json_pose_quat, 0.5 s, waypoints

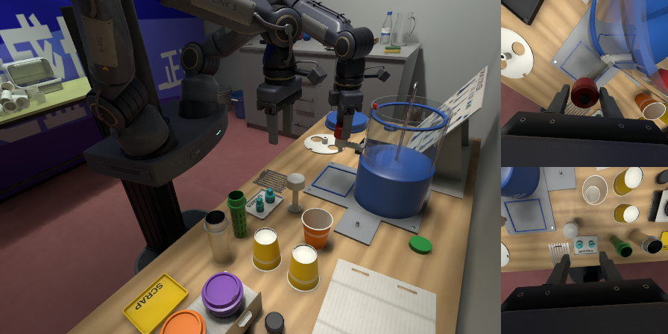R 465 -141 253, 0 0 -100, -26 -97 0, 50. L 590 49 188, 0 0 -100, 36 -93 0, 51. Base. Camera 632 -691 543, -35 76 -55, 93 37 -7
{"right": {"position": [0.465, -0.141, 0.253], "rotation": [0.001, 0.992, -0.129, -0.001], "gripper": 0.050}, "left": {"position": [0.590, 0.049, 0.188], "rotation": [0.001, -0.984, -0.181, 0.000], "gripper": 0.051}, "base": [0.000, 0.000, 0.000]}

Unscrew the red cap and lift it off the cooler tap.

{"right": {"position": [0.465, -0.141, 0.252]}, "left": {"position": [0.590, 0.048, 0.188], "rotation": [0.001, -0.970, -0.241, 0.001], "gripper": 0.034}}
